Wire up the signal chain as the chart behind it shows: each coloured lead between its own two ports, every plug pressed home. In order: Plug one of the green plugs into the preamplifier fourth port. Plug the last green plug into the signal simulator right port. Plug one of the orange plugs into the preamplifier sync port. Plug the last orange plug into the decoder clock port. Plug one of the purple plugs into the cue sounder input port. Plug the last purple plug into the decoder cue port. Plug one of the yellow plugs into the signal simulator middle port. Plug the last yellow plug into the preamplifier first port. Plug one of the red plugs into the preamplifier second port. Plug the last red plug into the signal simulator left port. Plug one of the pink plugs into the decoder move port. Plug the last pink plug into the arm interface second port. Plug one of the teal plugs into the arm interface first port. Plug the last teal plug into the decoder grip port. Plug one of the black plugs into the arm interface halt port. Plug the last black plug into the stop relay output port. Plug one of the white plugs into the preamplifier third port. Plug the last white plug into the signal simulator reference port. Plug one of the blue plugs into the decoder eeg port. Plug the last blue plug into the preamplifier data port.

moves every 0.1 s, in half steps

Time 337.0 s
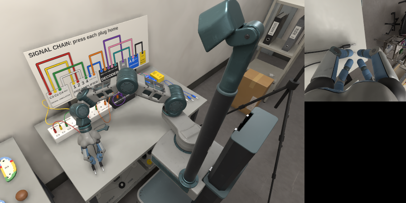C544 R444721372527584454469462413024t500478658i521500657m500521657r478500658e480634423

R514552513477500485500
R512552511474500486500
R509546506483500492500
R505534503493502496500
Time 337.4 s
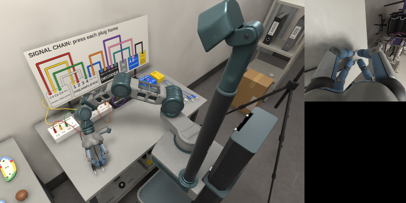C544 R446731374534574441465452420024t500478658i521500657m500521657r478500658e474645428

R502518500
hold
Rt500502499i496500498m500496498r503500499
Rt500506497i488500494m500488494r510500495
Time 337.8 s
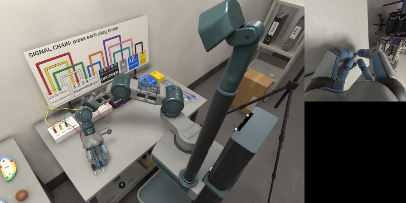C544 R447733374534573440464451420021t500480657i520500657m500521657r480500657e473647428

Rt500511495i481500491m500481491r517500492
Rt500512494i482500491m500482491r520500490
Rt500512494i488500493m500488493r520500489
Rt500511495i491500495m500491495r518500491
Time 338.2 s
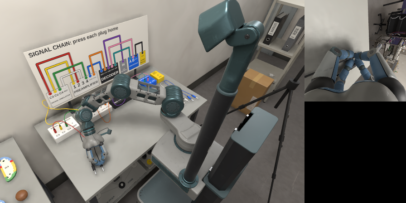C544 R447733374534573440464451420009t500482656i510500652m500510652r482500656e473647428

Rt500518490i481500487m500481487r528500482
Rt500525485i472500478m500472478r537500473
Rt500525484i472500477m500472477r538500472
Ri472500477m500472477r538500471
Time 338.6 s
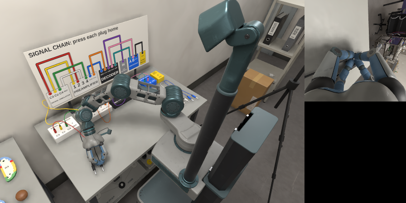C544 R447733374534573441464452420006t500484655i508500652m500509652r483500655e473647428

hold
hold
R507484507t500521487i476500482m500476482r534500476
R514464519502500500500t500519489i479500485m500479485r531500479
R528448543507500504500t500516491i481500487m500481487r526500483
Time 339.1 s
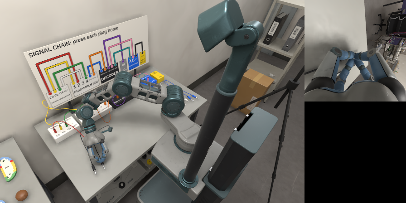C544 R449728377533574441464452420005t500485654i508500652m500509652r485500655e475644430

R544446564511498506500t500512494i487500492m500487492r519500489
R557448581514498509500t500506497i495500497m500495497r511500494
R565450591516498510500t500506498i496500498m500495498r510500495
R568452596518498512500t500508497i493500496m500493496r513500493e615438536
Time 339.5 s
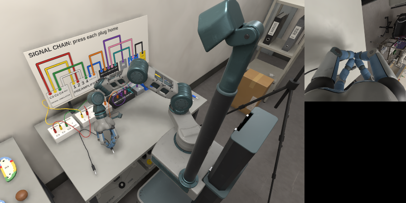C544 R460718395528582450468459415007t500484655i510500653m500510653r485500655e493630437

R570456596520498512500t500509496i490500494m500490494r515500492e621444529
R570458596524498513500t500511494i488500492m500487492r518500490
R568458596526498514500t500512493i486500491m500485491r520500488
R568458596526498514500t500513492i485500490m500485490r521500487
